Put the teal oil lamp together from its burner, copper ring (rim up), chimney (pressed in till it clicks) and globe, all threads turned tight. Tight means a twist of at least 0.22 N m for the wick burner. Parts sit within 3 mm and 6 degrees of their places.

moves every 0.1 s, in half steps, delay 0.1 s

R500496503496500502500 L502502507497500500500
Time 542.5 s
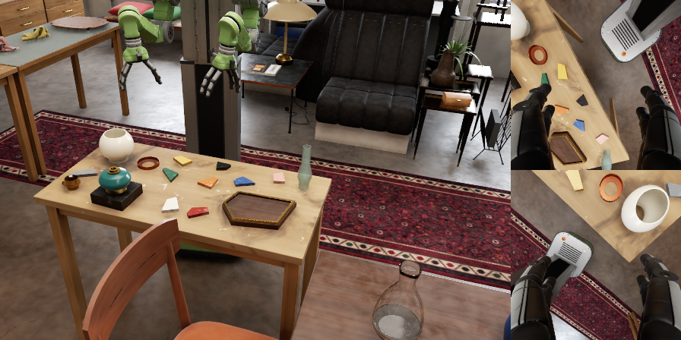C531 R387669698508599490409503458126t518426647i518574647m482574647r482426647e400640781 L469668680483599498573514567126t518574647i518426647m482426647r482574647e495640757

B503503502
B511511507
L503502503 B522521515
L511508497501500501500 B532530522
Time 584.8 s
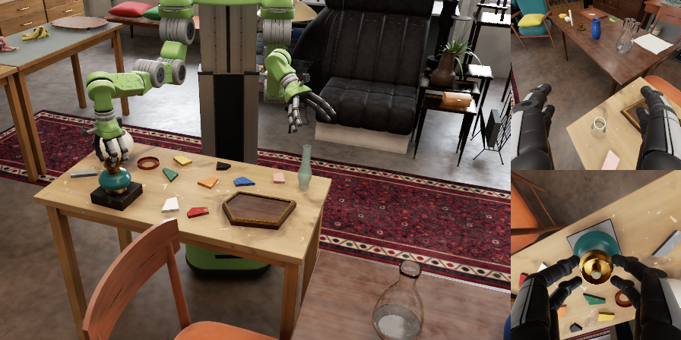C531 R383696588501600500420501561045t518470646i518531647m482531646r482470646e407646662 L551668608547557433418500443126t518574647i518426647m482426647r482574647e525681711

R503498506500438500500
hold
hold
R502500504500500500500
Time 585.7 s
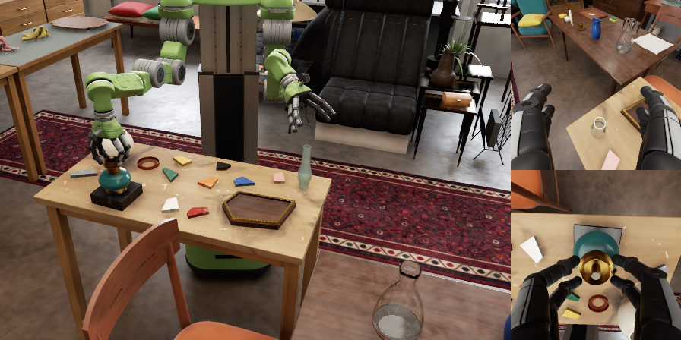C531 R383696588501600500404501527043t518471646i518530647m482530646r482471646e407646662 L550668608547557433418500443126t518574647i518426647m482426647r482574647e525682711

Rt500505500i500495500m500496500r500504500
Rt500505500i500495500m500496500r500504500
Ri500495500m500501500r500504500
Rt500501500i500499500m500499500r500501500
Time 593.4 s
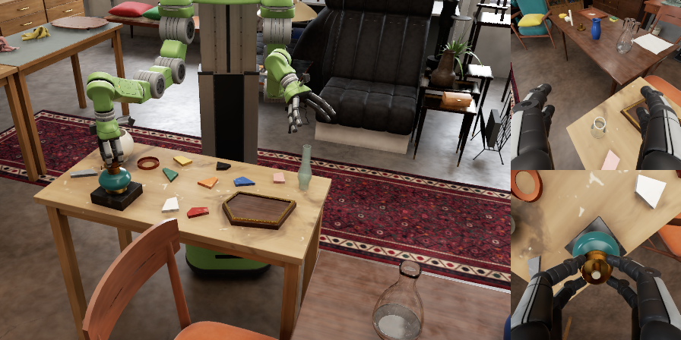C531 R383696588500600500549500413027t519479646i518522646m482523646r482478646e407656660 L550668608547557433418500443126t518574647i518426647m482426647r482574647e525681711

R503498506500544500500i500493498r500507498
R502496507500566500500i500492498m500490497r500509498e492500488
R503496508501574501500t499508497i500490497m500488496r500511497
R503496508501558501500t499509497i500488496m500486495r500512496e495496490 Le497498489
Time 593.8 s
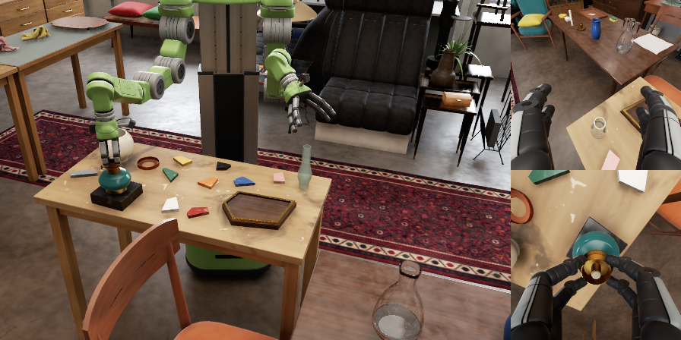C531 R383697588500600501510501400026t519479646i518522646m482523646r482480646e407657660 L550668608547557433418501443126t518574647i518426647m482426647r482574647e525681712

R503496506500530500500t499510497i500487496m500485495r500512496e494498489
Rt500509497m500483495r500514495
Ri500490497
Rt500508497m500485495r500514495
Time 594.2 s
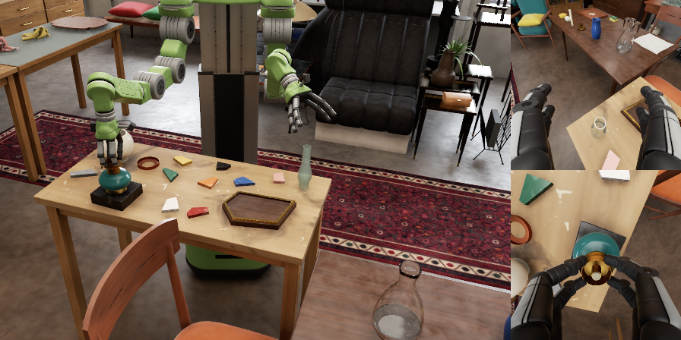C531 R384697588501600501498501400022t519481645i518519645m482523646r482478646e407657660 L551668608547557433418500443126t518574647i518426647m482426647r482574647e525681711

R499496507t500504499i500495499m500492498r500507498 L503500503
Rt499500500i500501500m500500501r500501500
R499494507t500499500m500501500r500499500
Rt500498500i500502500m500501500r500499500
R499496507499502501500t500498500i500501500m500501500r500498500
Rt500498500i500501500m500502500r500498500
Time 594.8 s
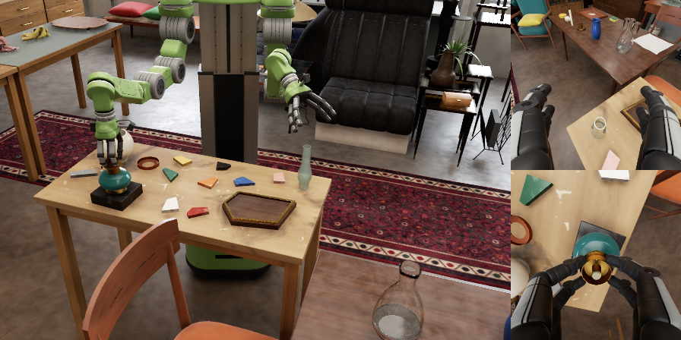C531 R384696588501600501497501400027t519478646i518522646m482526646r482476646e407657660 L551668608547557433418500443126t518574647i518426647m482426647r482574647e525681711

Rt500493500i500507500m500506500r500494500
Rt500493500i500508500m500505500
R503494506i500508500m500502500
R503486506t500498501i500503500
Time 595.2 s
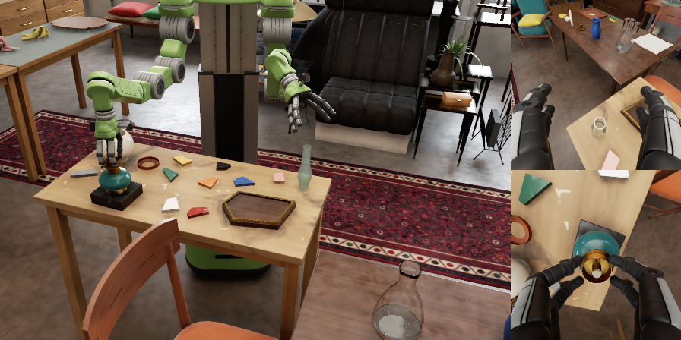C531 R383696588500600500496500400042t519471646i518529646m482531647r482471646e407657660 L550668608547557433418500443126t518574647i518426647m482426647r482574647e525681711

R503472506
R503456506i500499500
R503442506
R505436507
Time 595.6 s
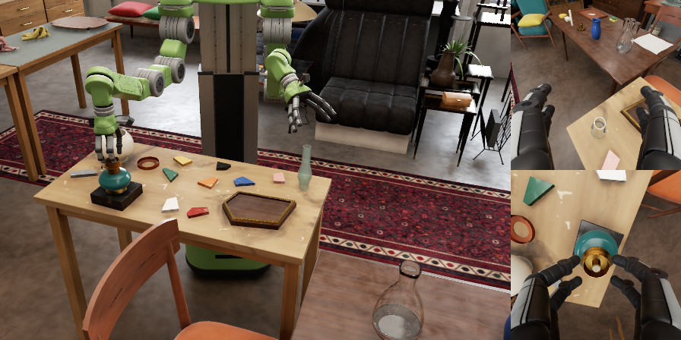C531 R383689588500600500497500400045t519470647i518531646m482530647r482470646e406650659 L551668608547557433418500443126t518574647i518426647m482426647r482574647e525681711

R505446507
R503462506
R503478506
hold
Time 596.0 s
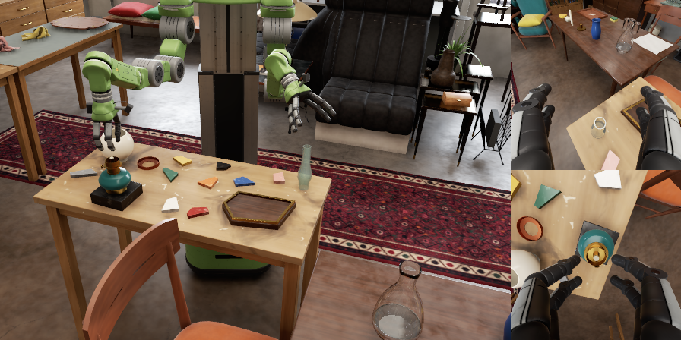C531 R383679588500600500497500400045t519470647i518531646m482530647r482470646e406643659 L551668608547557433418500443126t518574647i518426647m482426647r482574647e525681711

hold
hold
hold
R503498508 B500501500
B500507502
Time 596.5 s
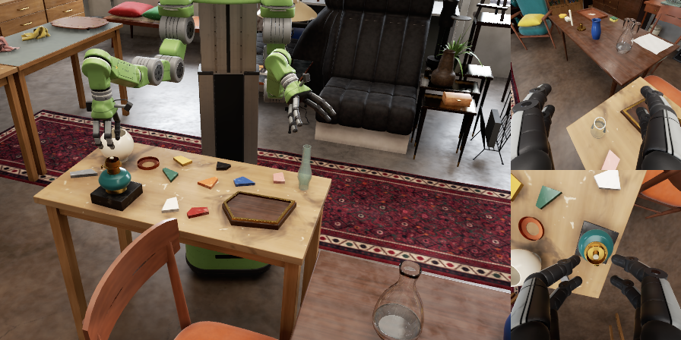C531 R383679588500600500497500400045t519470647i518531646m482530647r482470646e406643659 L551668608547557433418501443126t518574647i518426647m482426647r482574647e525681711

B499517505
B497528509
B496539513
B495548516
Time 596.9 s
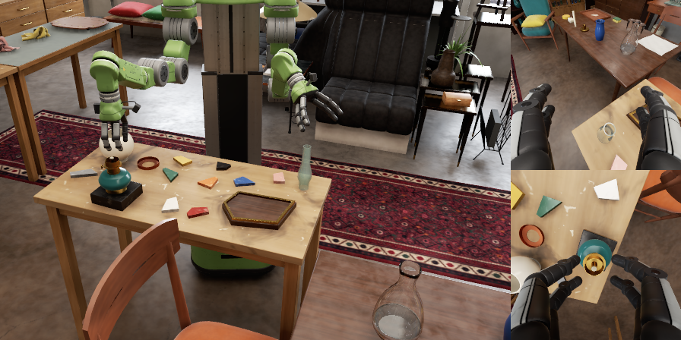C531 R396680586501600500499500400044t519470647i518531646m482530647r482470646e420642659 L563667610549557434419501441126t518574647i518426647m482426647r482574647e537681714

R518490519 B494557519
R517488520 B494562520
B496565520
B496565520
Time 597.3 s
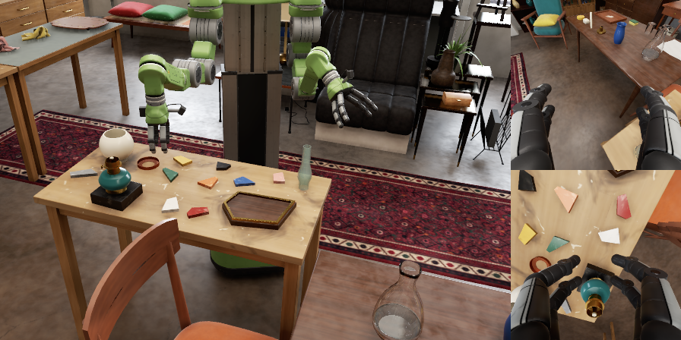C531 R435681588501600502505502400044t519470647i518531646m482530647r482470646e452643661 L599667621552557437423500436126t518574647i518426647m482426647r482574647e565681723

R494480503 B496563520
R495484506 B495559519
B496555518
R502484513 B496548516
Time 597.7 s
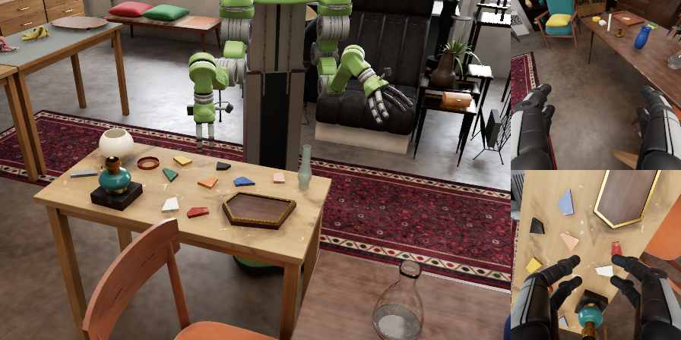C531 R469680588500600502511502401044t519470647i518531646m482530647r482470646e482642663 L631668630556557440426500432126t518574647i518426647m482426647r482574647e591681731

R502480510494500500500 B496539514
R498480509 B496529509
R485472511492500500500 B497518504
R478456515
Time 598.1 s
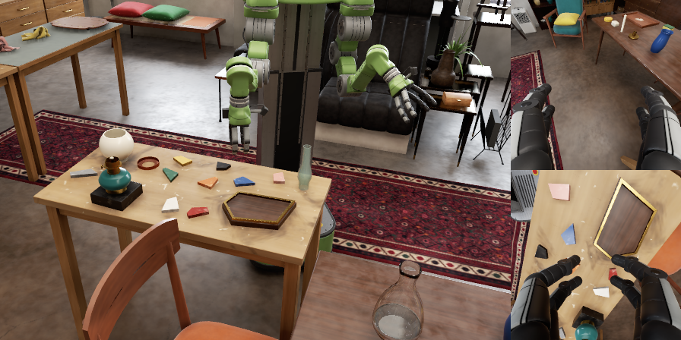C531 R490683588500600505514505401044t519470647i518531646m482530647r482470646e497644665 L651669636557558442429500430126t518574647i518426647m482426647r482574647e604681737

R479438514484500499500
R488424505480500501500
R500414497477500501500
R511414497479500502500 L510510504
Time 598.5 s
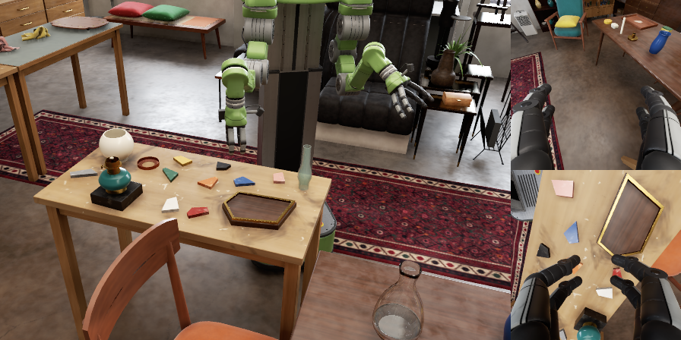C531 R485683590501600504514504401044t519470647i518531646m482530647r482470646e496644667 L647666637558557442429501430126t518574647i518426647m482426647r482574647e604681738

R513420501480500504500 L513510506
R507422504
R502424504
R499426504
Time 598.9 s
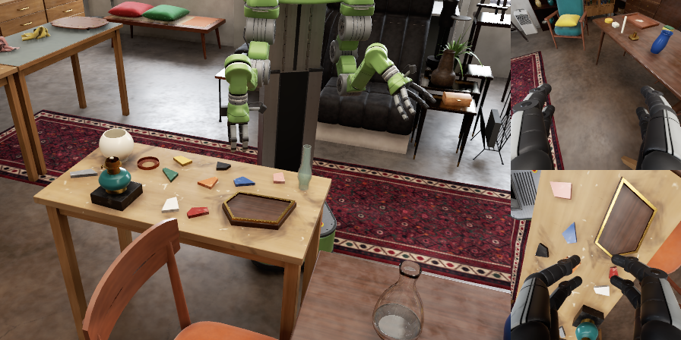C531 R487680589500600502514502401044t519470647i518531646m482530647r482470646e496643667 L649667637558557442429500430126t518574647i518426647m482426647r482574647e604681738

R500426503480502501500
R499444504485486502500t500496500i500503500m500504500r500496500 L500502506
R502452507489444503500t500490500i500509500m500509500r500491500
R500448506489408503500t500486500i500514500m500514500r500486500
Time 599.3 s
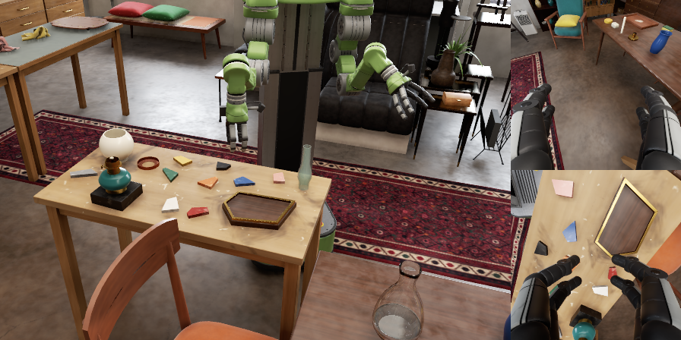C531 R486682590500600503531503405052t519466647i518534646m482534647r482466647e496643667 L648667637558557442429500430126t518574647i518426647m482426647r482574647e604681738

R500440503486392504500t500483500i500517500m500517500r500483500
R499442501486388504500t500483500i500518500m500518500r500482500
R499444501486388504500t500487500i500514500m500515500r500485500e504452471 Le505500456
R500444503487390502500i500509500e503462467
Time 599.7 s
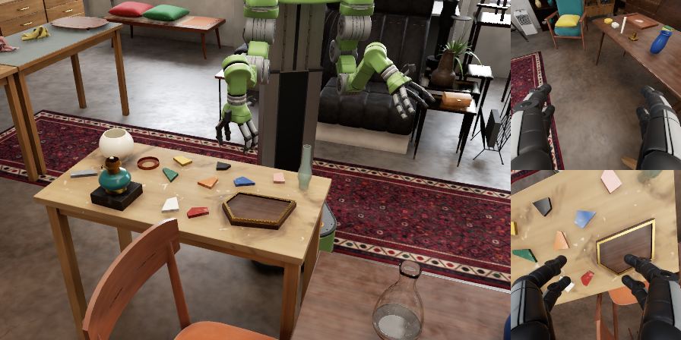C531 R486681589500600503585501448089t519447647i518552647m482552647r482448647e496640668 L648667637558557442429500430126t518574647i518426647m482426647r482574647e604681738

R500446503487390502500e502476462
R500450503487390502500e502482462
R500448503486390504500e502480462
R497450506490404505500e502478462
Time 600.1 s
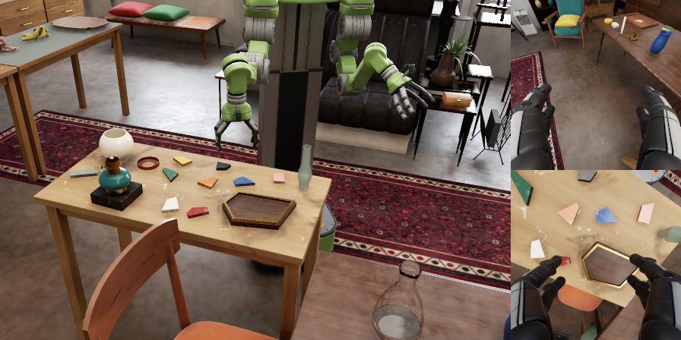C531 R486680589500600502593499536099t519443647i518558647m482558647r482442647e496638669 L648667637558557442429500430126t518574647i518426647m482426647r482574647e604681738

R488452511495442509500e503472457 Le505498459
R475452518499480513500e503468455 Le506500457
R464454524507496519500e503466452 Le505502456
R453454528510498525500
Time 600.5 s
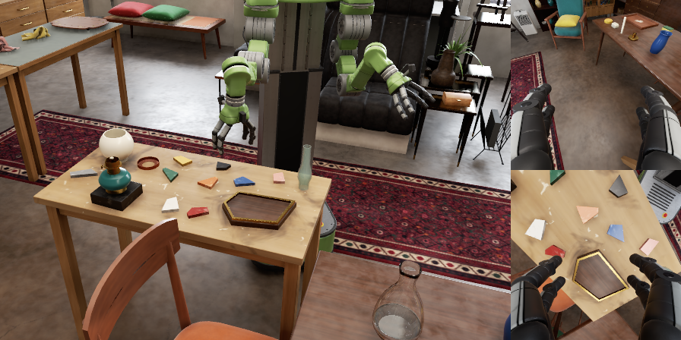C531 R482682592495599510581498559099t519443647i518558647m482558647r482442647e496636668 L648667637558557442429500430126t518574647i518426647m482426647r482574647e604681738

R449454529510496528500e503470449
R445454531508494526500e500482452
R439456534508492526500e499492456
R433456539507490528500e497500465
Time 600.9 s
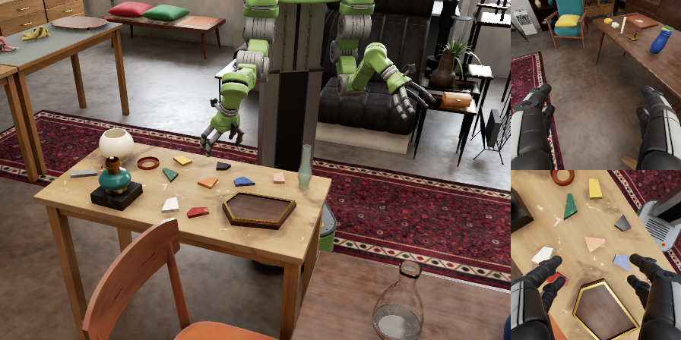C531 R471688600478592531578498562099t519443647i518558647m482558647r482442647e496635665 L648667637558557442429500430126t518574647i518426647m482426647r482574647e604682738

R427466545506486527500e495516476
R422474548504482525500e494536486 Le507490463
R418486552503480524500
R418498555504476522500
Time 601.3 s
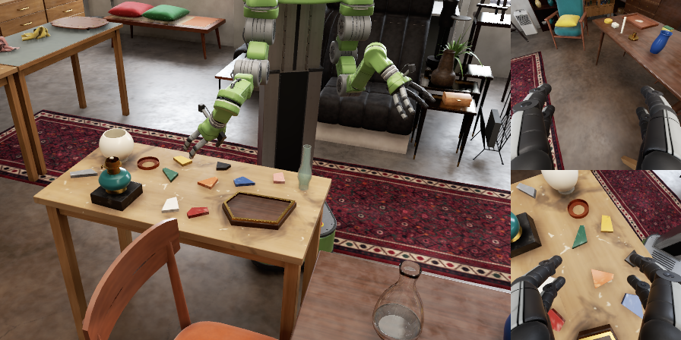C531 R454695612460581543571497571099t519443647i518558647m482558647r482442647e494643667 L648667637558558442429501430126t518574647i518426647m482426647r482574647e604682738

R419516559507472519500
R421532563511470518500
R422530562508468518500
R426530558507466517500e499574531 Le506496457
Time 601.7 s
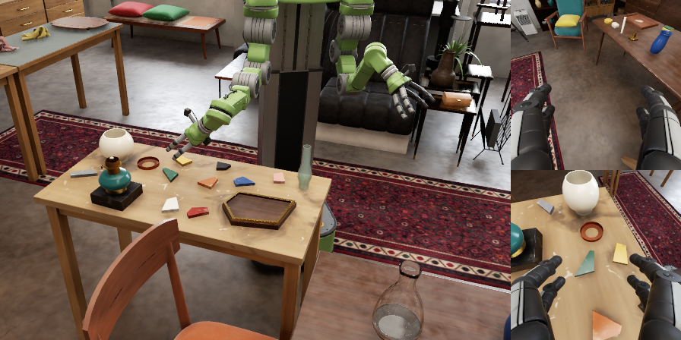C531 R433703626439570538552499585099t519443647i518558647m482558647r482442647e492664683 L648667637558557442429500430126t518574647i518426647m482426647r482574647e604681738

R431538559505466515500
R432538557505466515500
R435532554504464514500
R437532551504464514500
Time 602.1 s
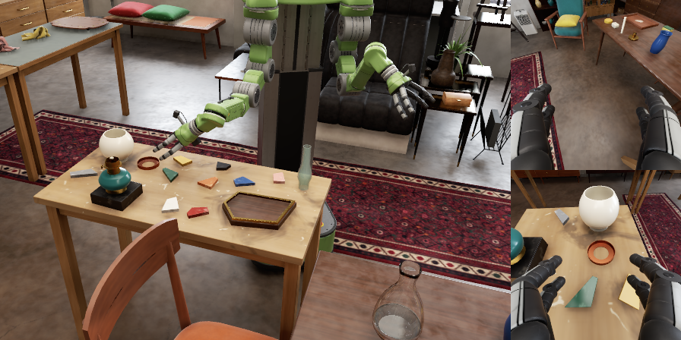C531 R420709635426562525532499595099t519443647i518558647m482558647r482442647e493676695 L648667637558557442429500430126t518574647i518426647m482426647r482574647e604681738

R439530550502464513500
R443528548501466511500
R455522541499470510500
R468516530500478508500
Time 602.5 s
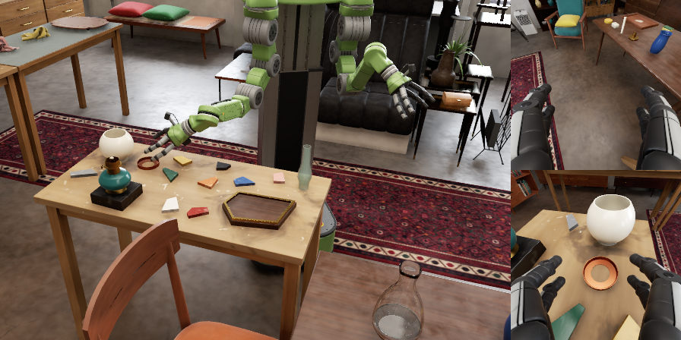C531 R406715645417555504505500600099t519442647i518558647m482558647r482442647e497687714 L648667637558557442429500430126t518574647i518426647m482426647r482574647e604681738

R481510518500488506500
hold
hold
hold
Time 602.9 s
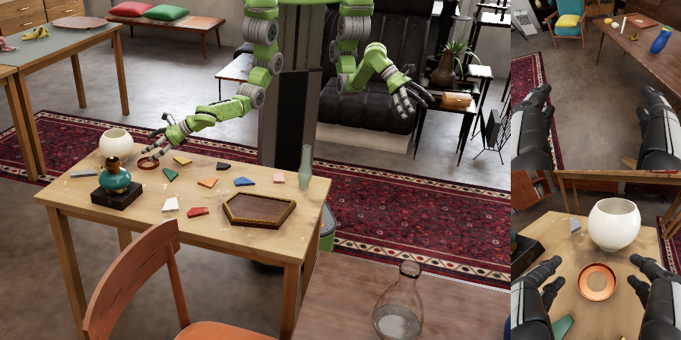C531 R403716646415553500499500600099t519443647i518558647m482558647r482442647e498688717 L648667637558557442429500430126t518574647i518426647m482426647r482574647e604681738

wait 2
R500502506
R500504506
R499506504
hold
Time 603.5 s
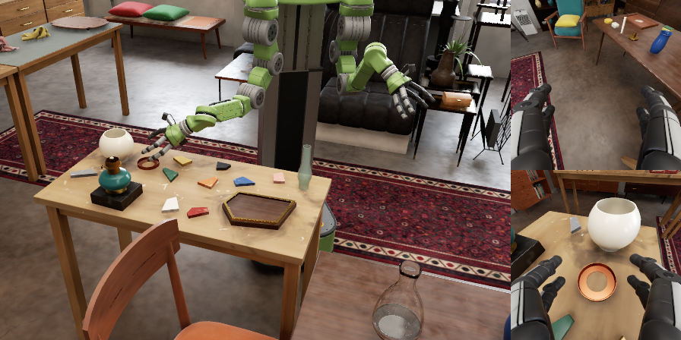C531 R403716646415553500499500600099t519443647i518558647m482558647r482442647e498688717 L648667637558557442429500430126t518574647i518426647m482426647r482574647e604681738

R500502506
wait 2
R497508506
R495518506
R489534506
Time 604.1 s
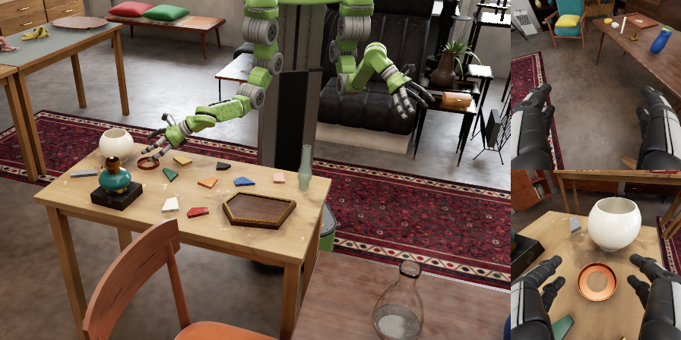C531 R403717646415553500499500600099t519443647i518558647m482558647r482442647e497688717 L648667637558557442429500430126t518574647i518426647m482426647r482574647e604681738

R482546505499498499500
R479544505
R482536505
R489524506500500500500
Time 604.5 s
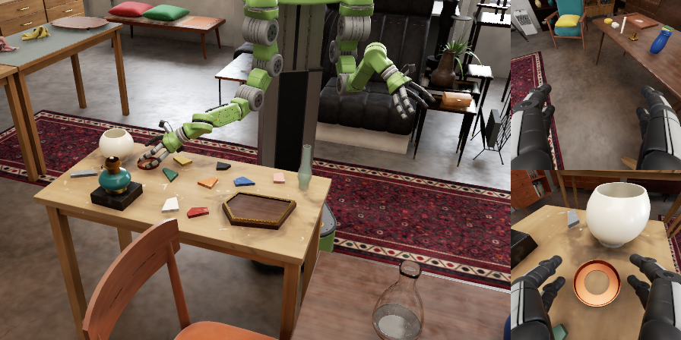C531 R399726646415553499499500600099t519443647i518558647m482558647r482442647e496690716 L648667637558557442429500430126t518574647i518426647m482426647r482574647e604681738

hold
hold
hold
hold
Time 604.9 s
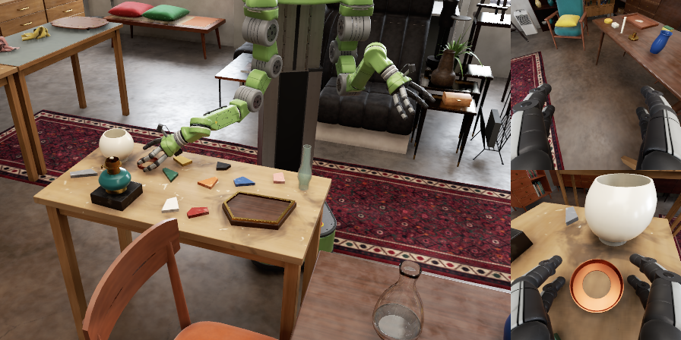C531 R398728646415553499499500600099t519443647i518558647m482558647r482442647e496690715 L648667637558557442429500430126t518574647i518426647m482426647r482574647e604681738

R500504506t500501500i500499500r500501500
R500506506t500507500i500494500m500494500r500506500
Rt500511500i500488500m500489500r500512500
Rm500489500
Rt500501500i500495500m500496500r500504500
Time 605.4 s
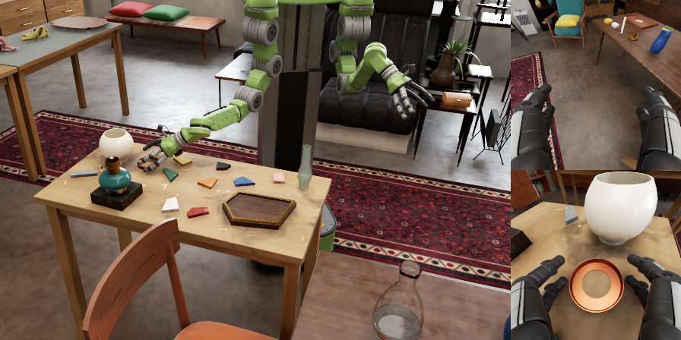C531 R398728646415553499499500600083t519451647i518550647m482551647r482450647e496690715 L648667637558557442429500430126t518574647i518426647m482426647r482574647e604681738

Rt500504500i500490500m500490500r500510500
Rt500510499i500483499m500482499r500518499
Rt500511499i500483499m500481499r500519499
Ri500490499
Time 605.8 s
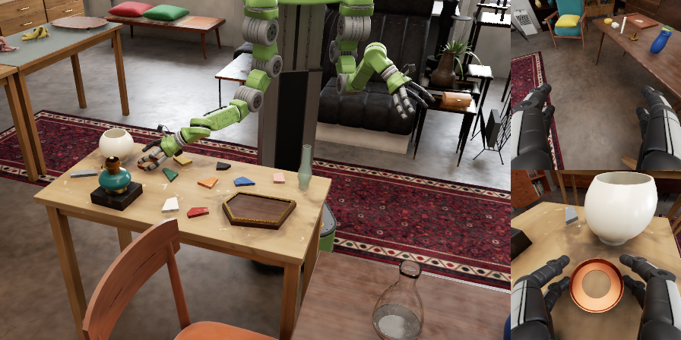C531 R398728646415553499499500600067t519456647i518540647m482548647r482452647e496690716 L648667637558557442429500430126t518574647i518426647m482426647r482574647e604681738

R500498506t500493500i500513501m500497500r500502500
R500486506
R502470504m500496500
R500452503r500504500
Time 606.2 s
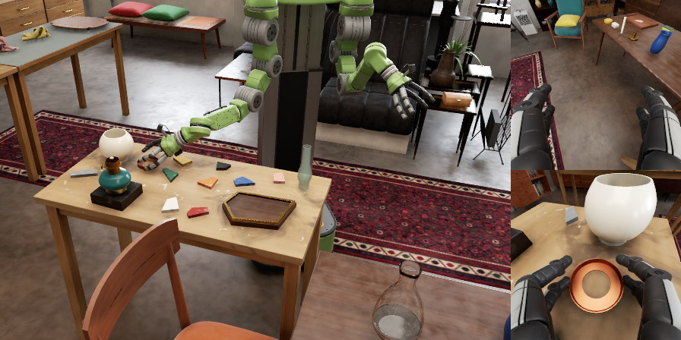C531 R398726646415553499499500600072t519455646i518543647m482549647r482451647e496690716 L648667637558557442429500430126t518574647i518426647m482426647r482574647e604681738

R499440499500498500500m500495500r500505500
R498434493500494500500m500494500
R495434488500492500500r500506500
R493430483500492500500m500493500
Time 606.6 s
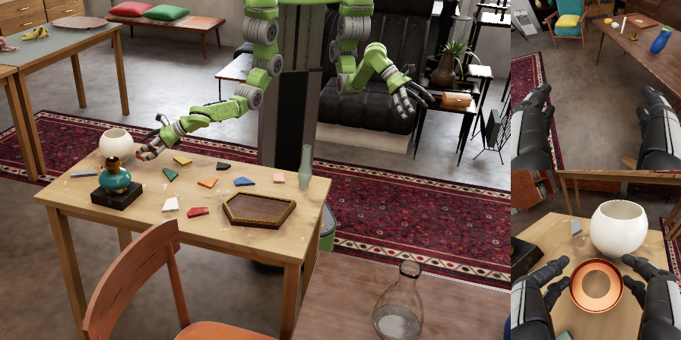C531 R398713644415553496496500600076t519454646i518546647m482549647r482451647e495686715 L648667637558557442429500430126t518574647i518426647m482426647r482574647e604681738

R493424478500490500500r500507500
R492414474499488499500m500492499
R490408469499486499500r500508499
R487416461500484500500
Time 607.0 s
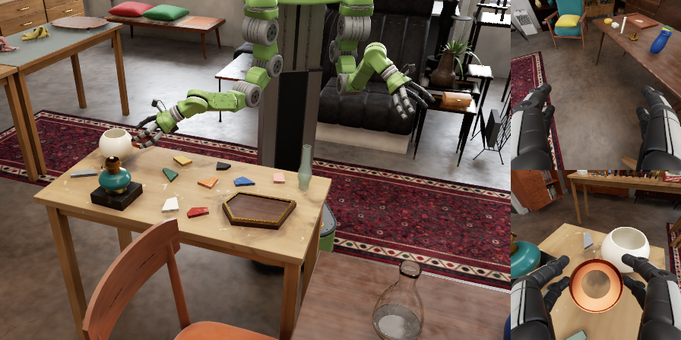C531 R396695638416553489488500599076t519454646i518546647m482548646r482451647e491681710 L648667637558557442429500430126t518574647i518426647m482426647r482574647e604681738

R485436451500484500500m500492500r500509500
R481462432500486500500m500491500r500509500
R476484413500486500500r500510500
R474496404499484499500m500490500
